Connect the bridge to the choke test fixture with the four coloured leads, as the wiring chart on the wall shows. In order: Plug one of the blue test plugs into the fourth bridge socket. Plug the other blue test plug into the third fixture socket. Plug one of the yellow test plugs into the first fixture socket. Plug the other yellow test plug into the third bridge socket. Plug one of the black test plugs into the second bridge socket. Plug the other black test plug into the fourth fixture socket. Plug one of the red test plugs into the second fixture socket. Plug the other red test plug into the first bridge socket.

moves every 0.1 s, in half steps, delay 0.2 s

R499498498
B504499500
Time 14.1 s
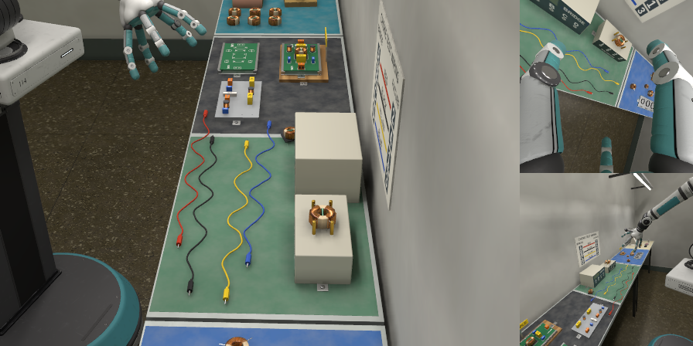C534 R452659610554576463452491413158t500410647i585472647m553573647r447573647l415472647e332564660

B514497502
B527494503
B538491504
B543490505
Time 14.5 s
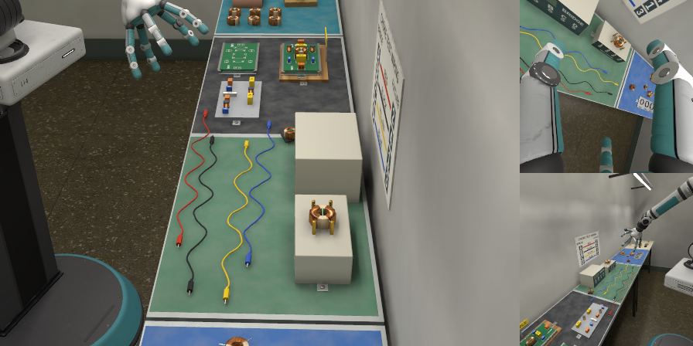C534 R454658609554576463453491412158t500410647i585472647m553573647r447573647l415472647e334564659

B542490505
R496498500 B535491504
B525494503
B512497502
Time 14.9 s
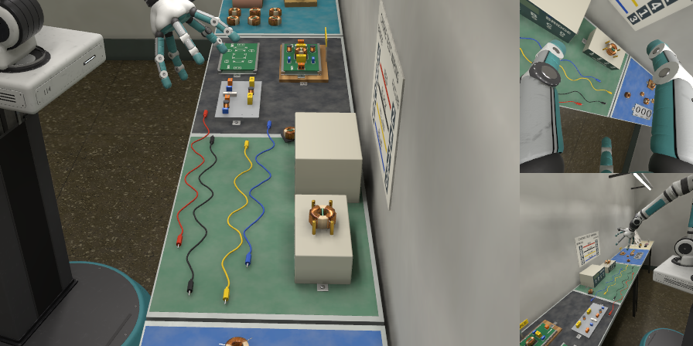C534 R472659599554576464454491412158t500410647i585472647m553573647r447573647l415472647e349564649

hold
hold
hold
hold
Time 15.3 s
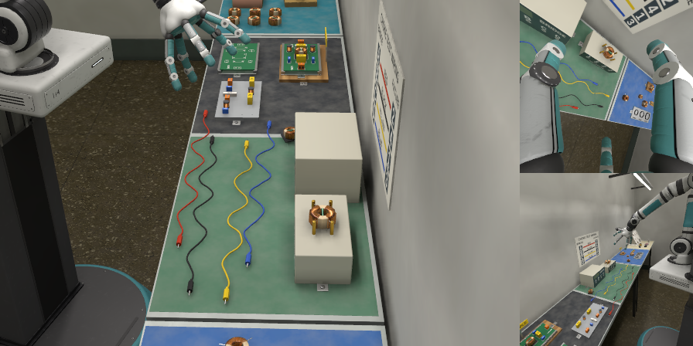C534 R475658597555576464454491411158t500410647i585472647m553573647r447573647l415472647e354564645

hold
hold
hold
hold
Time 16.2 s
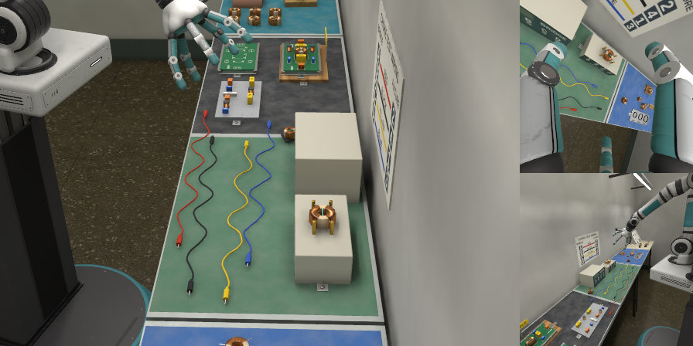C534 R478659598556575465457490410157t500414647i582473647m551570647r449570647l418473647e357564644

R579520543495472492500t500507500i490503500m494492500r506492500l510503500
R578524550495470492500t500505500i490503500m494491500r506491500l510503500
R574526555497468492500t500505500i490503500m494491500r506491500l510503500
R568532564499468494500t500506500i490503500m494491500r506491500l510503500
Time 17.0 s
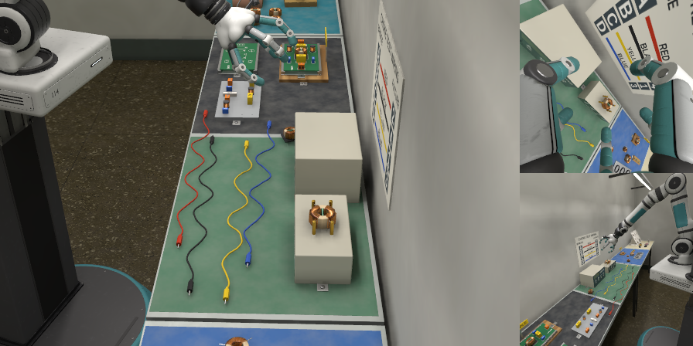C534 R510669619572568487495486401109t500433647i558481647m536549647r464549647l442481647e383566640

R532546579507466500500t500509500i489503500m493491500r507491500l511503500
R524548580507468500500t500509500i489503500m493491500r507491500l511503500
R519550580506468501500t500509500i489503500m496494500r504494500l511503500
R513552581507468503500t500510500i494502500m497495500r503495500l506502500
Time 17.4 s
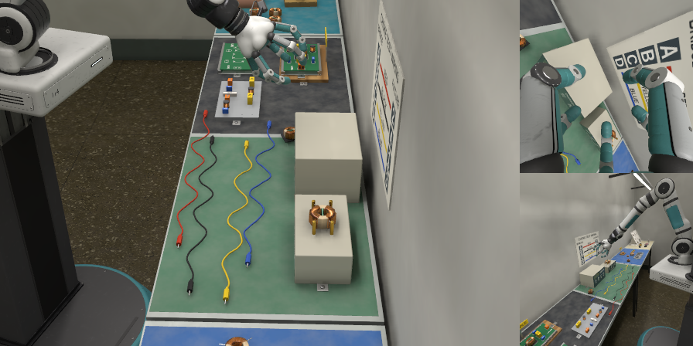C534 R520679636574567507519489402084t500444647i545485647m527538647r473538647l455485647e396571640

R506554581508470505500t500510500i496502500m497496500r503496500l504502500
R497554579509470506500t500508500
R490556579509468506500t500506500
R484558576507470507500t500503499i496501499m498496499r502496499l504501499
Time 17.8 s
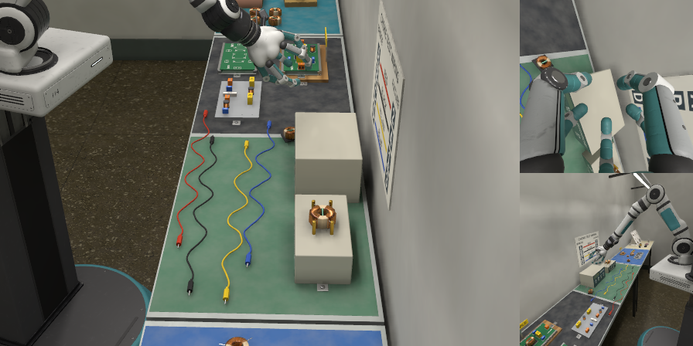C534 R523691655568568526541494409064t500456647i535488647m522531647r478531647l465488647e407577641

R479558576508470509500t500503500i500500499m500500499r500500499l500500499
R473558574509470511500t500502500
R466558571507470512500m501501500r499501500
R461560566508470514500
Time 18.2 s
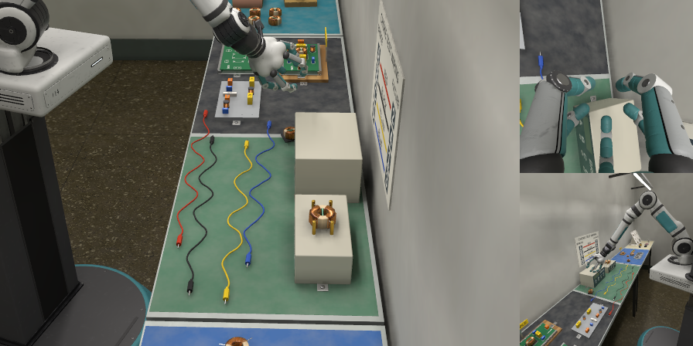C534 R520704673556570545561502421055t500462647i533489646m520528646r480528646l467489646e417584644

R459562563508470514500
R458570554508470516500
R461574543508474516500
R469576529504484510500
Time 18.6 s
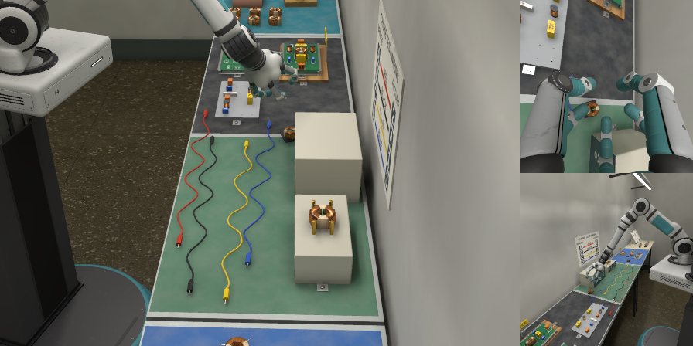C534 R512718689537572559576513437056t500464647i534489646m521529646r479529646l466489646e426593647

R477572519502494503500
R486564511
R490554504
R496542500
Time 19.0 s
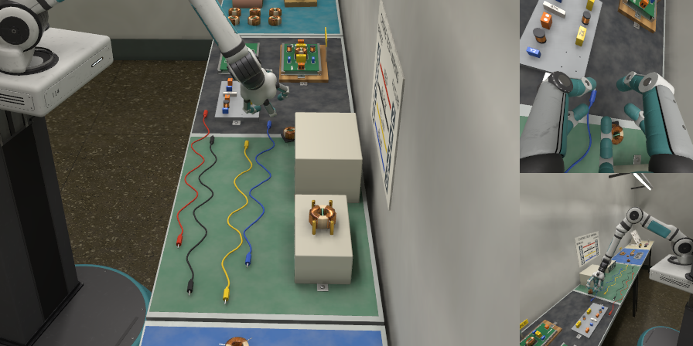C534 R505735696523572566582522448056t500464647i534489646m521529646r479529646l466489646e435604650

R497530499
R497516499
hold
hold
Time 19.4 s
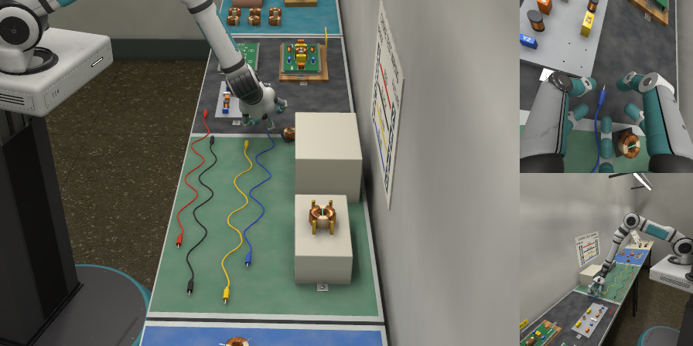C534 R505745697523572566582522448056t500464647i534489646m521529646r479529646l466489646e439612651

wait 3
R496496498
hold
R496496498
hold
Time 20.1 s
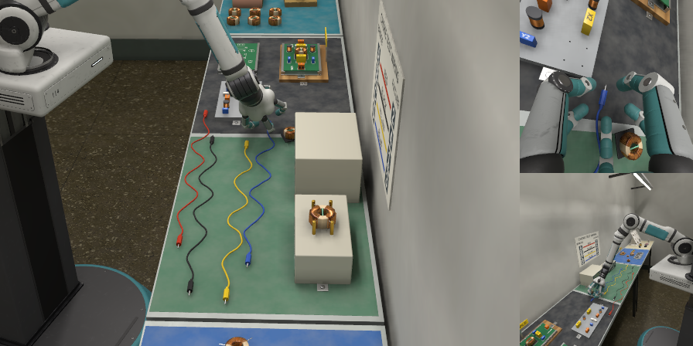C534 R504746697523572566582522448056t500464647i534489646m521529646r479529646l466489646e440612651

hold
Rt500502499i499500500m499499500r501499500l501500500
R500500500t500506499i496501500m497496500r503496500l504501500
R503504501t500505500i493502500m495494500r505494500l507502500
R503506501t500504500m497497500r503497500
R503504501t500504500m497496500r503496500
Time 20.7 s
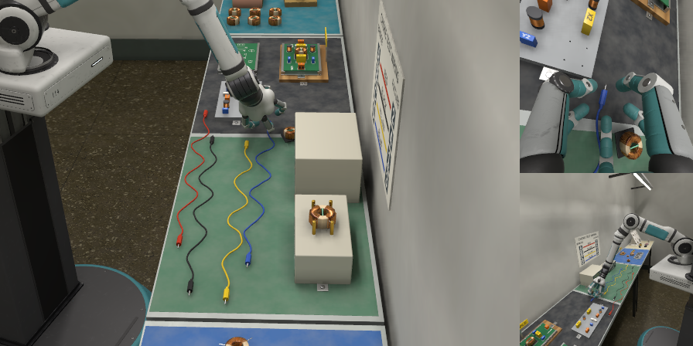C534 R505746697523572566582522447050t500468646i532489646m520527646r480527646l468489646e440612651

R504504500t500504500i496501500m498497500r502497500l504501500
R504504500t500502499i497501499m498497499r502497499l503501499
R503504501499500498500t500511495i484505492m490486492r510486492l516505492
R503506501t500501500i499501500m499499500r500499500l501501500
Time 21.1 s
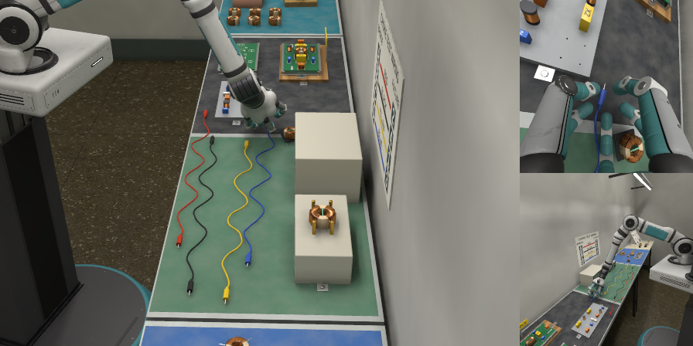C534 R506748697523572566582522447039t500472646i527491646m516522646r484522646l474491646e441614651

R504506502t500505498i493503497m495493497r505493497l507503497
R503504501t500495503i507498504m504506504r496506504l493498504
R502504499t500501500i498500500m499498500r501498500l502500500
R499508498t500497502i505498503m504505503r496505503l495498503
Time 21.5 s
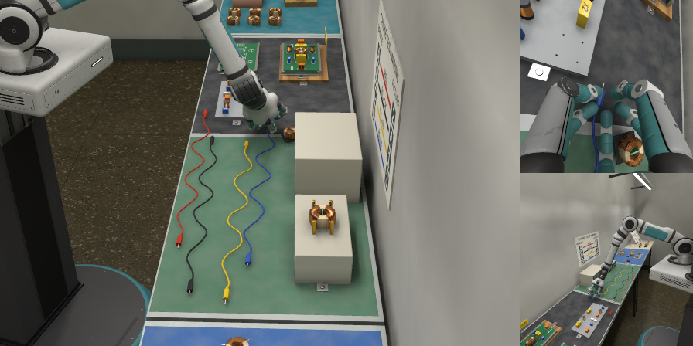C534 R507749698523572565582521447024t500478644i519494643m511515643r489515643l481494643e441616651

R497508499
R497508499
R497508499
R497508499
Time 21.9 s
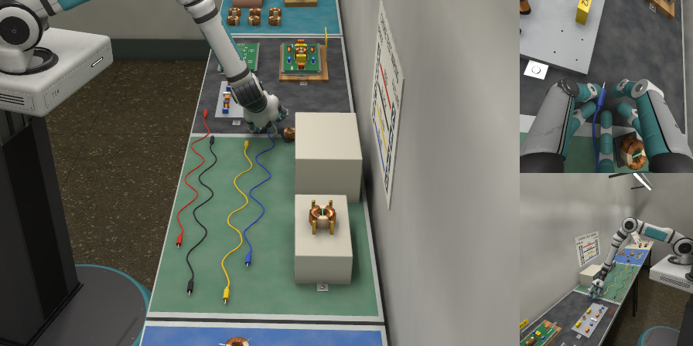C534 R507751698523572565582521447034t500475646i523492646m514520646r485520646l477492646e442617651

R497496499l498500501
R498494501r497502501l496500501
Rl497500501
hold
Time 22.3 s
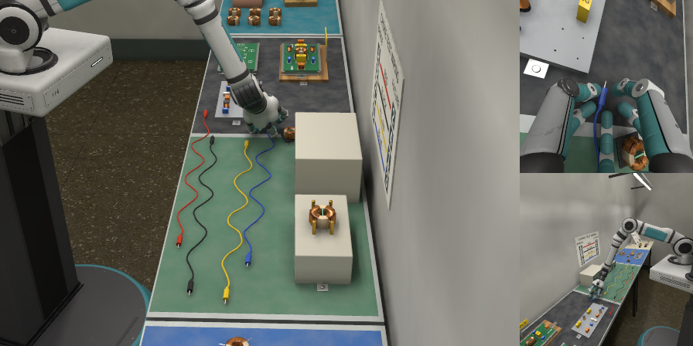C534 R507752698523572565582521447035t500474646i524492646m515521647r486520646l477492646e442618651

hold
Rl498500501
R499500498t500502500i498501500m498498500r501499501l501501501
R497504499t500506500i495502500m496495500r503496500l505502500
R497508499t500509500i491503500m494492500r505493500l508503500
R497508499i493502500m497495500r502496500l504502500
Rt500505500m497495500r501496501l503502501
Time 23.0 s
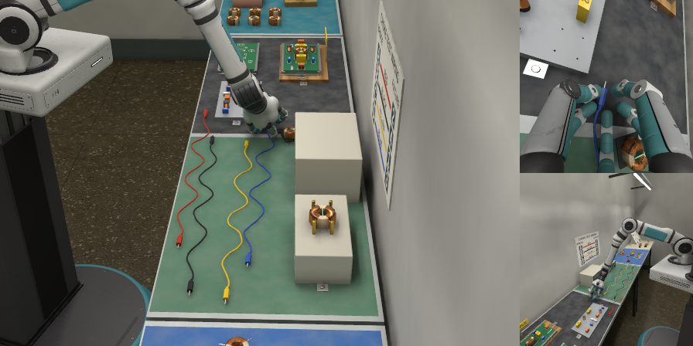C534 R507752698523572565582521447027t500478646i521493647m513518647r488518646l480493646e442618651

R498504501t500503500i496501500r501497501l503502501
R498504501t500503499i495502498m496495498r501496499l503502499
Rt500503498i494502497m496495497r501496498l503502498
Rt500503499
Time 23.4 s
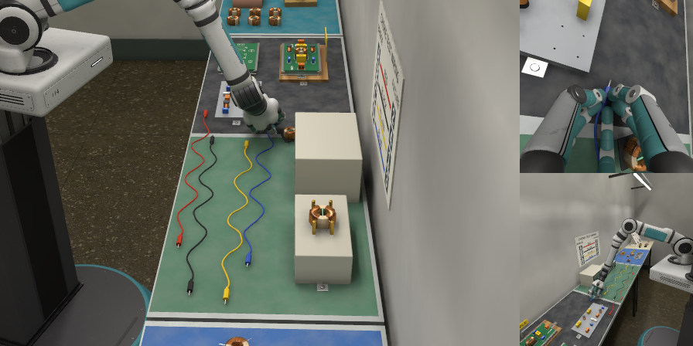C534 R507753697523572565582521447014t500485646i515495647m509512647r493512646l487494646e443619651

R497500499i497501499
R497492499l501502499
R497476499
R498456497502502499500t500499501i502499502m501502501r498500502l499501502
R497442488502506499500l499502502
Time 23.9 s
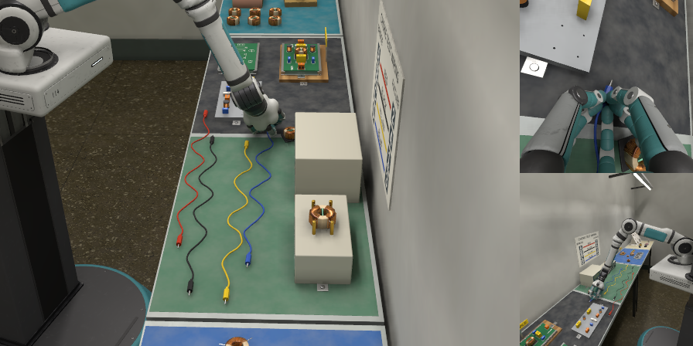C534 R507754698523572565582521447010t500487646i511496645m507510646r493511645l488494645e443619651

R493444469500514500500
R486458436502528499500i501500500
R480476407503540501500r500498500
R476490393503548501500
